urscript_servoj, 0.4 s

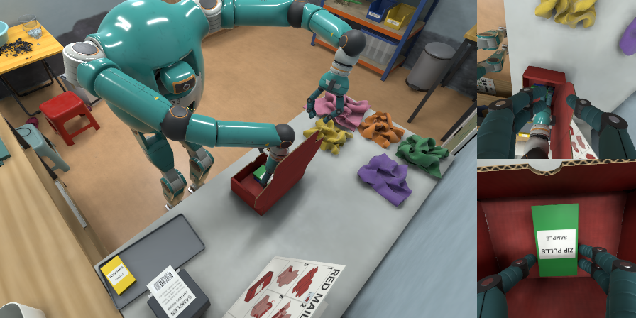R joints 95 11 -82 45 88 -78 -35, 553 45 814, 0 -1 -100, 2 100 -1, 62, tips 0 -39 145, 12 40 146, -12 40 146. L joints 86 65 -57 77 -75 86 40, 567 241 1008, 4 -34 -94, 99 14 -1, 29, tips 0 23 145, 12 -22 147, -12 -22 147. Torso joints 464. Base. Camera 823 -435 1633, -41 45 -79, 72 69 2
servoj([1.6564, 0.1970, -1.4323, 0.7936, 1.5355, -1.3581, -0.6118]) # right
rq_move(130) # right
set_thumb([0.000, -0.039, 0.145]) # right
set_index([0.012, 0.040, 0.146]) # right
set_middle([-0.012, 0.040, 0.146]) # right
servoj([1.5025, 1.1344, -0.9996, 1.3519, -1.3099, 1.4989, 0.7024]) # left
rq_move(197) # left
set_thumb([0.000, 0.023, 0.145]) # left
set_index([0.012, -0.022, 0.147]) # left
set_middle([-0.012, -0.022, 0.147]) # left
set_torso([0.464])
set_base([0.000, 0.000, 0.0000])

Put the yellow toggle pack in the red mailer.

servoj([1.6669, 0.2087, -1.4266, 0.8166, 1.5383, -1.3701, -0.5993]) # right
rq_move(122) # right
set_thumb([0.000, -0.042, 0.145]) # right
set_index([0.012, 0.041, 0.146]) # right
set_middle([-0.012, 0.041, 0.146]) # right
rq_move(198) # left
set_index([0.012, -0.023, 0.146]) # left
